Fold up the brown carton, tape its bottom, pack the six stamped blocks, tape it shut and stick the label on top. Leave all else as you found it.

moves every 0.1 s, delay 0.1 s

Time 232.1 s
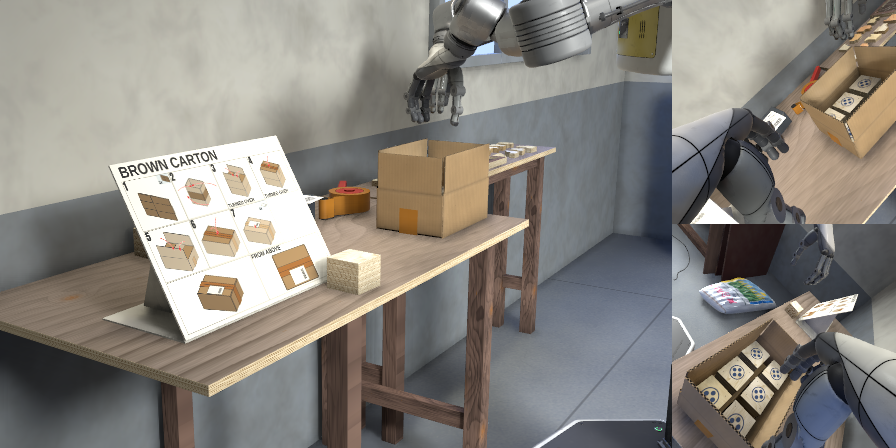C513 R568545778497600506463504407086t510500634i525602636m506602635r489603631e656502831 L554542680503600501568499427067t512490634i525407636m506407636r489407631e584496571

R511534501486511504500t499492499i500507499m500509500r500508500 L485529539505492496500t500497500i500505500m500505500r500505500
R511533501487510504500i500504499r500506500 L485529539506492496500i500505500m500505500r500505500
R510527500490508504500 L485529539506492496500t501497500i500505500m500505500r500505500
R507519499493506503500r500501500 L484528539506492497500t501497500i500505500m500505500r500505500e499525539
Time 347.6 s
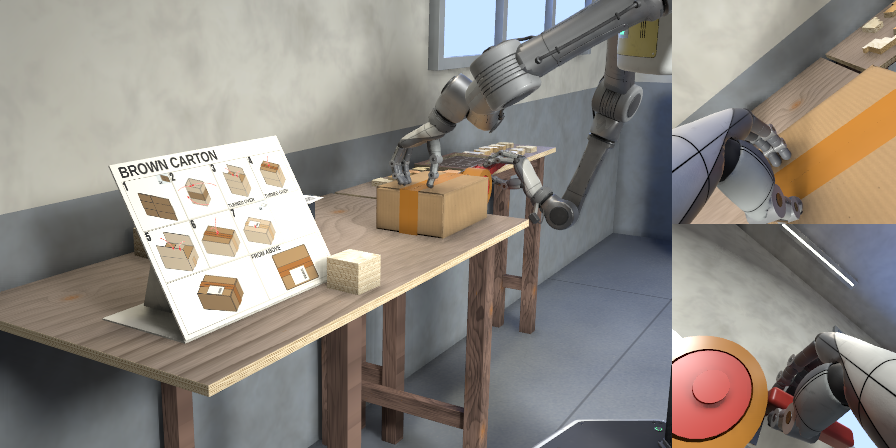C513 R606593822417500555498400497017t515530634i525563635m506564635r489566630e684543802 L550584738499600500583501445047t513481634i524418635m507418635r488417631e580518635

R503494500501500500500t499532488
R505488502503500498500t499532488
R505479503506500496500t499532488r499494497
R504472502508499495500t499532488e518476518 Lt500501500
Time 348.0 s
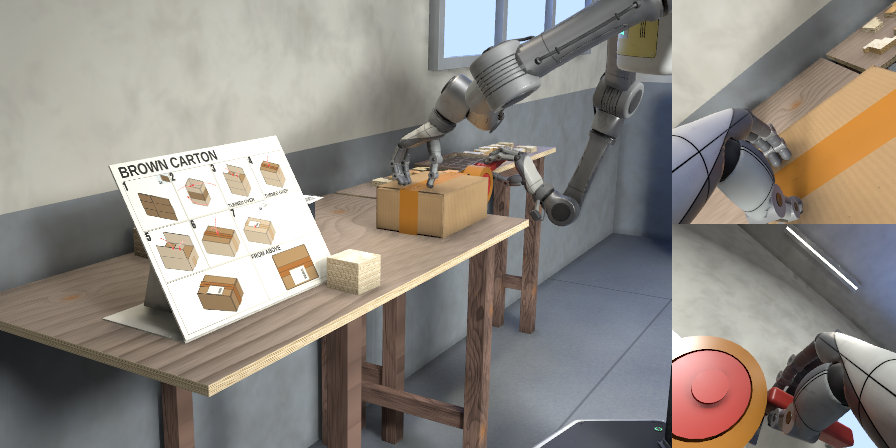C513 R607589823417500555495400493017t515530634i525563635m506564635r489566630e685541804 L550584738500600501584501445046t513480634i524418635m507418635r488417631e580518635

R501467499510499494500t499532488e519473518
R498464495511500493500t499532488r500495498
R495465491512500493500t499532488 Li501500500
R493466489513499493500t499532488i499496498
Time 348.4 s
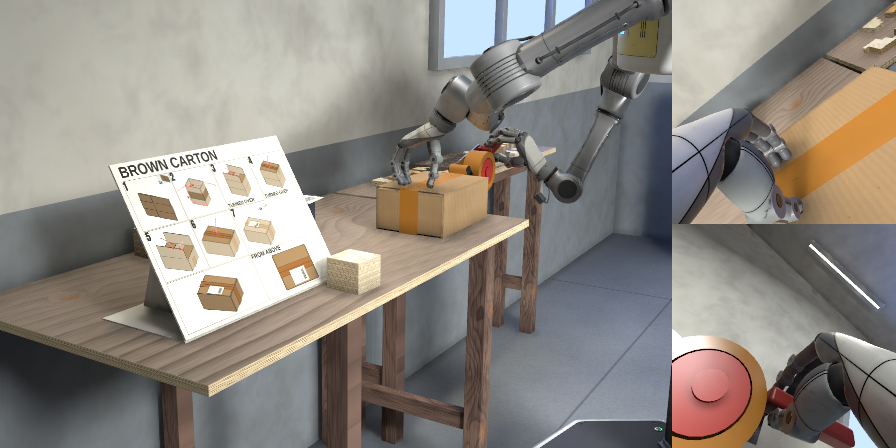C513 R607576822417501556484404478017t515531634i525563635m506564635r488566629e692529812 L550584738499600501584501445047t513481634i524418635m507418635r488417631e580518635

R492467487514499492500t499532488
R491469485514499491500t499532488
R490472484514499491500t499532488m500490495
R490476483515499492500t499532488
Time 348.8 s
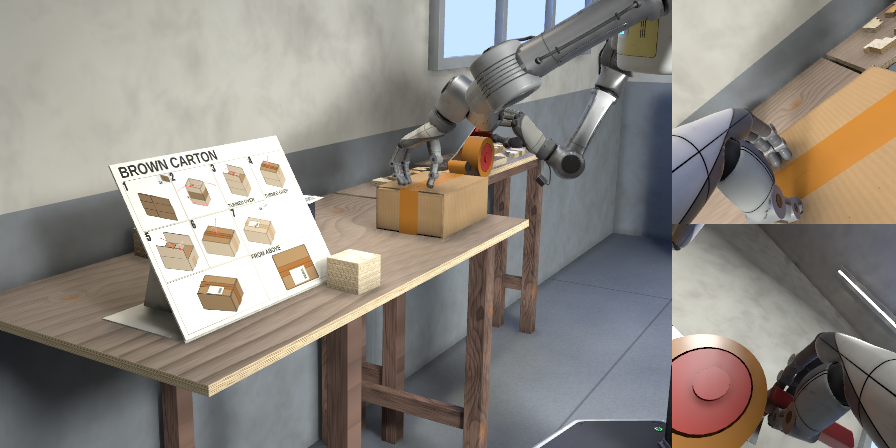C513 R603563816417501556472413459017t515531634i525563634m506564635r488566629e693515821 L550584738499600501584501445047t513481634i525418635m507418635r488417631e580518635

R490480483515499492500t499531488i499495498
R491485485515499491500t499531488
R494490488514499490500t499531488 Lm499500500
R498494491514499490500t499531488i499494498
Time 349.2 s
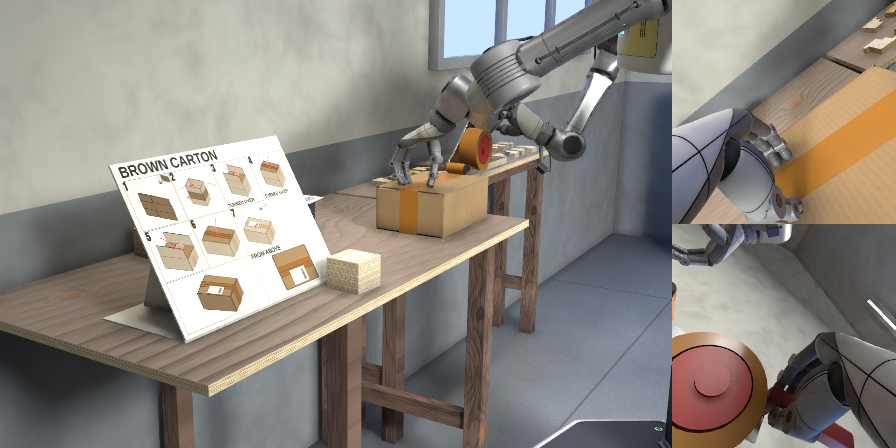C513 R599556810417500555461429441017t515532634i525564634m507565635r488566629e692505827 L550584738499600501584501445047t513481634i525418635m507418635r488417631e580518635

R500497493514499491500t499530488
R500499494512499492500t499529489i499491498m499489495
R498501493509500494500t499528489i499489497 Li499500500m501500500
R496501491505500497500t498528489m500488495
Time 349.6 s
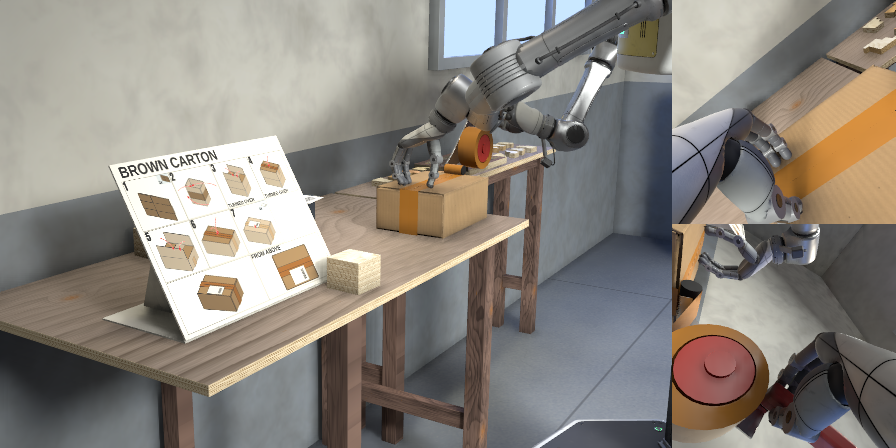C513 R598555807416500555454446430016t516534634i525567636m506565635r488564629e690498829 L550584738499600501584501445047t513481634i525418635m506418635r488417631e580518635

R495503489t498528490i499486496
R495503489500499500500t498527490i499486495
R495503492t498527490
R497501495t498527490
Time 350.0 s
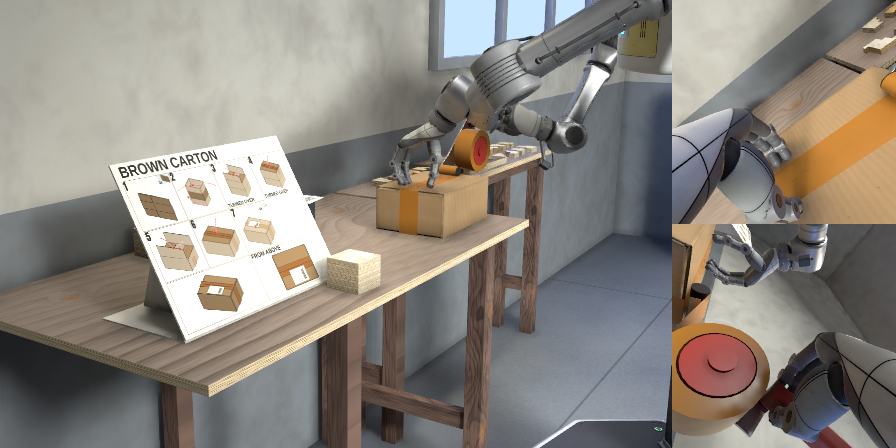C513 R596557803416500554454447429016t516534634i525568636m506565635r488563628e690500829 L550584738499600501584501445047t513481634i524418635m507418635r488417631e580518635

R499500498501500499500t498527490
Rt498528489r500499500 Li501500500
Rt498528489
R501499499502500499500t498528489
Rt498527490 Lt500501501
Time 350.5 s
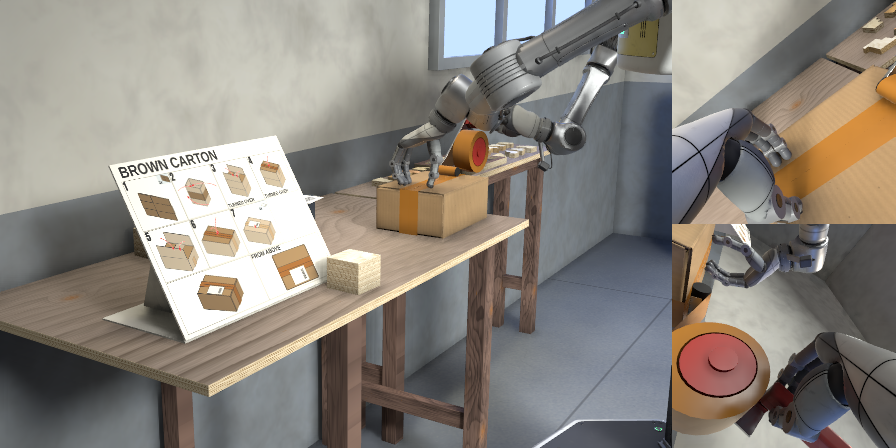C513 R595557802416500555454447429016t516534634i525568636m506565635r488563628e689502828 L550584738499600501584501445047t513481634i525418635m507418635r488417631e580518635

Rt498527490i499485495
R501502501500500500500t498527490
R503506503497500501500t498527490
R504511504494500504500t498527490
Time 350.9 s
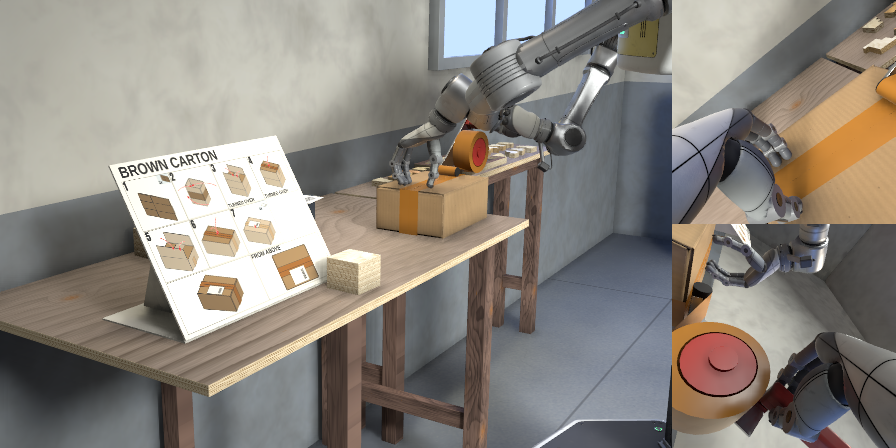C513 R595558802416500555454446429016t516534634i525568636m506565635r488563628e690502828 L550584738499600501584501445046t513480634i525418635m507418635r488417631e580518635

R504516504491500506500t498528490
R502515501490500507500t498528490
R500511497493500504500t498528490i498485495
R497506494497500502500t498528489
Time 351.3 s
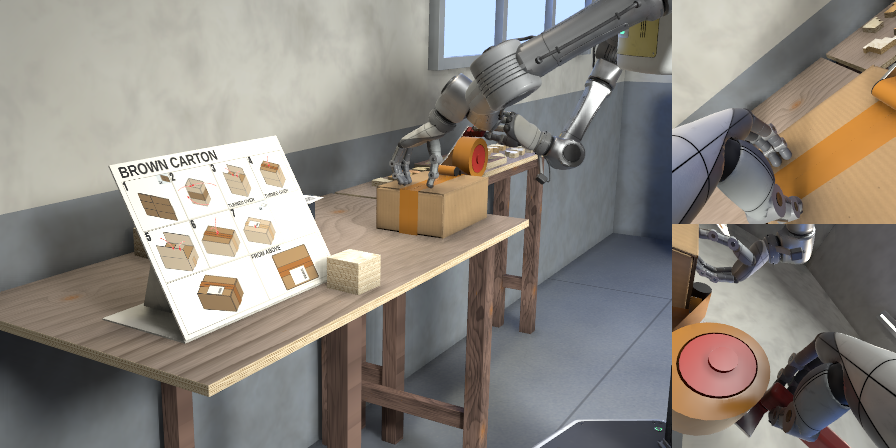C513 R597564804416499554460432438016t516534634i525568636m506565635r488563628e690511824 L550584738499600501584501445046t513480634i525418635m507418635r488417631e580518635

R496502493t498528489
R498500495t497528489 Lt500501500
Rt497528489 Lt500502500
R499499498499500500500t497528489
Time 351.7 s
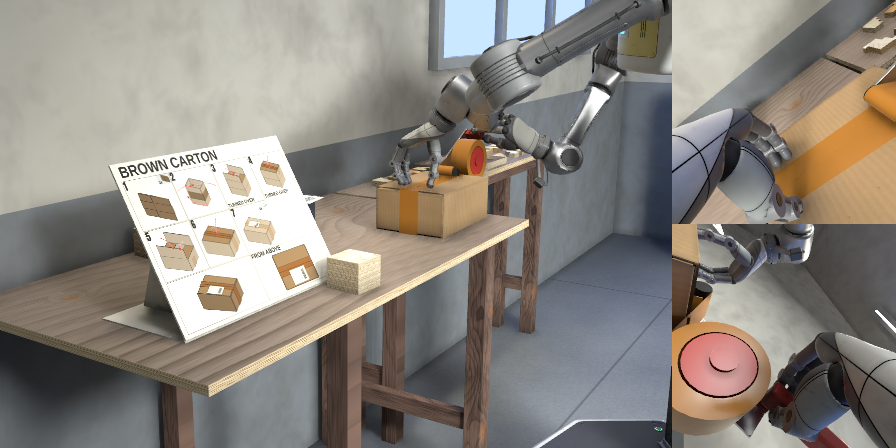C513 R595565802416499555461430439016t516534634i525568636m506565635r488563629e690514823 L550584738499600501584501445046t513480634i525418635m507418635r488417631e580518635

R498498499497500501500t497528489
R498494499495500503500t497528489r500499500
R497488499494500504500t497528489m499488494
R497483499t497528489 Li499500500
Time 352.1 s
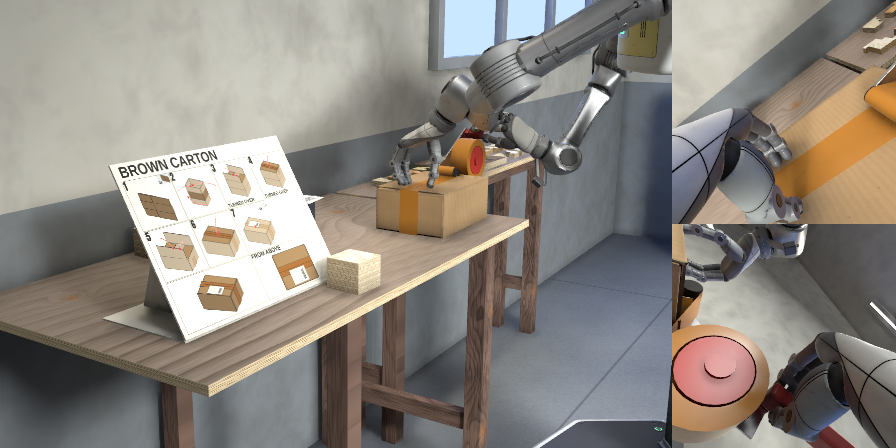C513 R595564802416500555463426444016t516533634i525566635m507565635r488564629e690515822 L550584738499600501584501445047t513481634i525418635m507418635r488417631e580518635

R499482499500500500500t497529489i498489496
R500486499t498530489 Lt500501500
R501492499501500500500t498530489
R501496499t498530489
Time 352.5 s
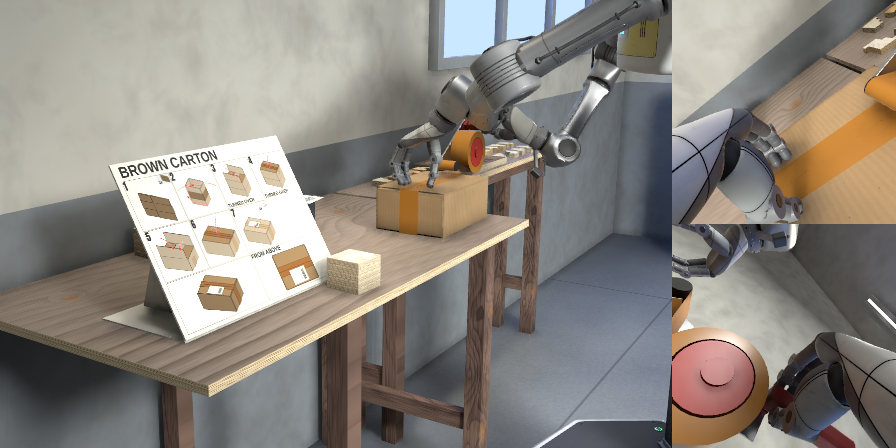C513 R594558802416501555463425445016t516532634i525565635m506564635r488564629e690511824 L550584738499600501584501445047t513481634i524418635m507418635r488417631e580518635

Rt497530489
Rt497530489
R500496499501500500500t497530489 L501500497m499500500
R500492499504500498500t497530489 L501490494i501500500
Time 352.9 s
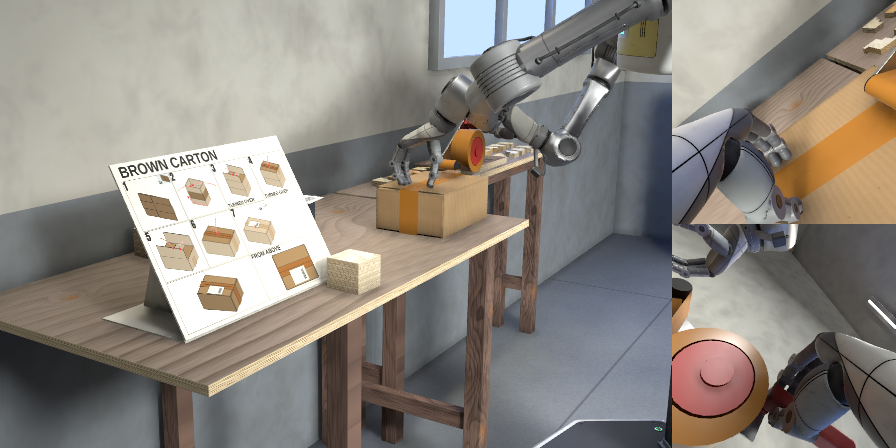C513 R594557802416500555463425444016t516532634i525565635m506564635r488564629e690511824 L550584738499600501584501445047t513481634i524418635m507418635r488417631e580518635

R501485499508500495500t497530489 L500479484
R502478498511500493500t497530489 L500471470t500499500e488485470
R503475497513500492500t497530489 L499473457t500499500m501500500e488484459
R502475497514499491500t497530489 L498477449e492485453
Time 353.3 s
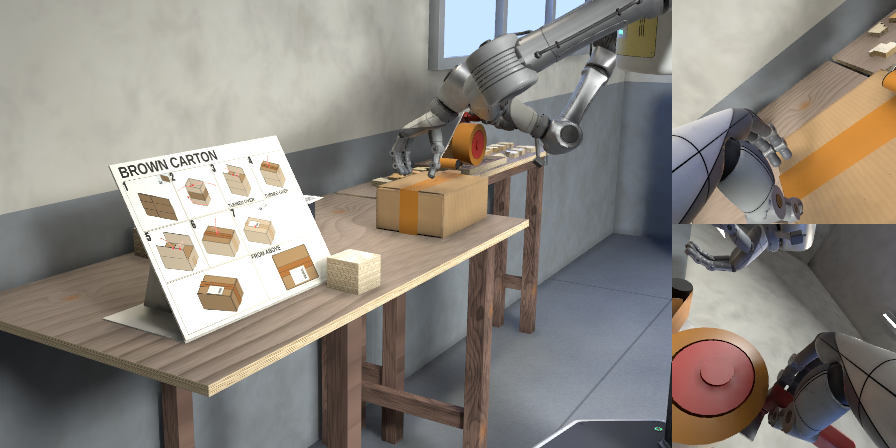C513 R594551802417500555457437435016t516532634i525565635m506564635r488564629e690503828 L550576729498600502584502445047t513481634i525418635m506418635r488417631e577515628

R503477498514499491500t497530488 L497480447e496486450
R504479498514500491500t497530488 L497481447e498484450
R505482498515500492500t497530489 L498481447e501483450
R506484497515500492500t497529489 L498480447e504481450
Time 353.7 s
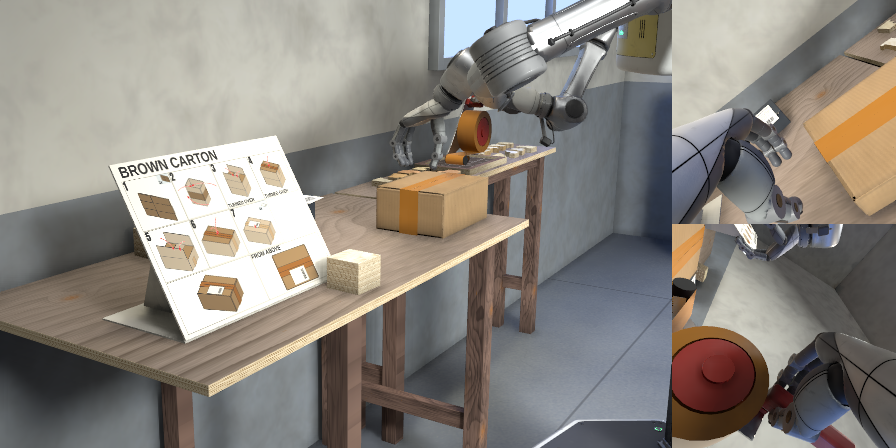C513 R595542801416501555450459424016t516533634i525566635m506564635r488564629e687486833 L549568707498600502584503445047t513481634i525418635m507418635r488417631e575509606

R507488496514500491500t497529489i499488496 L498483452e506482457
R507491493514500491500t497529489 L499487462e506485467
R504495491514500491500t497529489 L500492476
R502501488514500491500t497529489 L500496490
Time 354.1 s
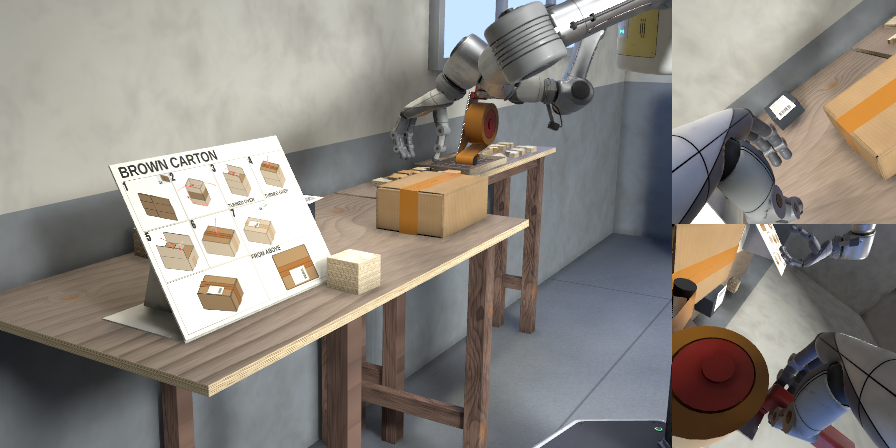C513 R597538799416500555446483417016t516533634i526566635m506564635r488564629e683473835 L548561690498600502584503445047t513481634i525418635m507418635r488417631e578502587

R500503488513500492500t497529489
R500503489510500494500t497529489 L501499499
R501502492506500496500t497529489
Rt497529489
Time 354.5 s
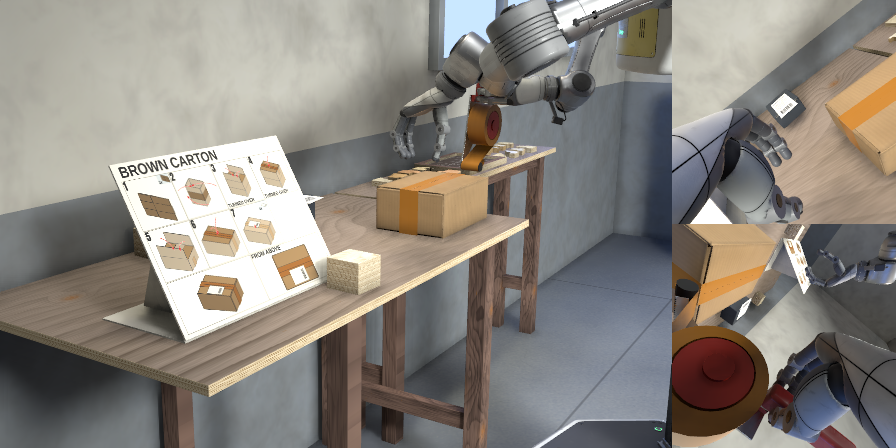C513 R597540795416500555445503416016t516533634i526566635m506564635r488564629e682471835 L548561689498600501584502445047t513481634i525418635m507418635r488417631e578501585

Rt497529489
Rt497529489
Rt497529489
R496495500501499499500t497529489 L502498494500499501500
